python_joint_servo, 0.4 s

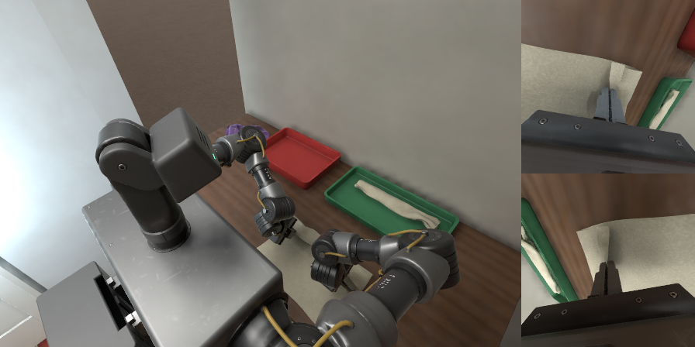R joints 76 9 -123 113 -73 -59 108, 461 -119 848, 56 0 -83, -83 -1 -56, 2. L joints 76 8 -123 113 -75 -58 111, 460 121 848, 56 1 -83, 83 0 56, 2. Torso joints 823. Base. Camera 10 -310 1755, 44 58 -68, 73 -67 -9
right.servo_j([1.332, 0.162, -2.151, 1.968, -1.269, -1.021, 1.888])
right.gripper.move(0.002)
left.servo_j([1.330, 0.147, -2.154, 1.966, -1.308, -1.019, 1.945])
left.gripper.move(0.002)
torso.move(0.823)
base.move(0.000, 0.000, 0.000)

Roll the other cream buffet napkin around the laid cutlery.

right.servo_j([1.302, 0.134, -2.176, 1.967, -1.324, -1.077, 1.971])
right.gripper.move(0.005)
left.servo_j([1.312, 0.100, -2.204, 1.964, -1.361, -1.065, 2.067])
left.gripper.move(0.000)
